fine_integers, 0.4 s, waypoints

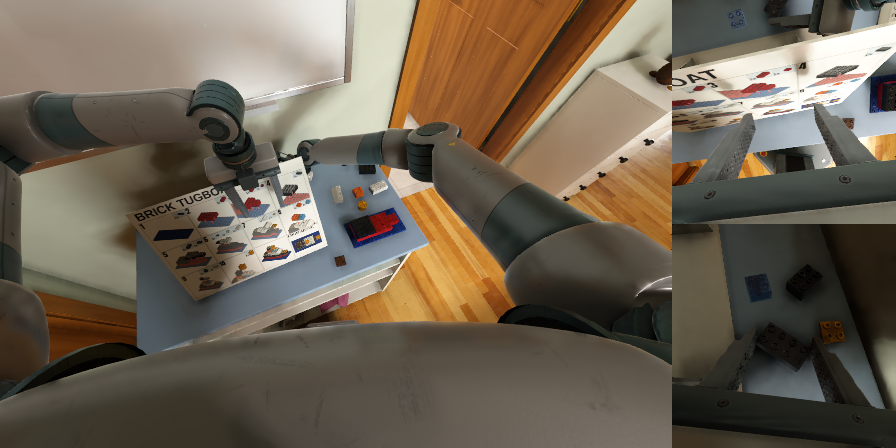R 642 184 22, 0 64 -77, 100 0 0, 69. L 464 146 228, 0 0 -100, 29 -96 0, 77. Base. Head -5 61. Camera 122 -4 724, 49 -4 -87, -9 -100 0
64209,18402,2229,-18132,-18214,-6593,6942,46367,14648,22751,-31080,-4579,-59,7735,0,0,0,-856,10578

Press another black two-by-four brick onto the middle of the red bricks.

63987,12044,6647,-17942,-18254,-6528,5964,46362,14643,22763,-31082,-4579,-61,7735,-2,2,-1,-849,10576
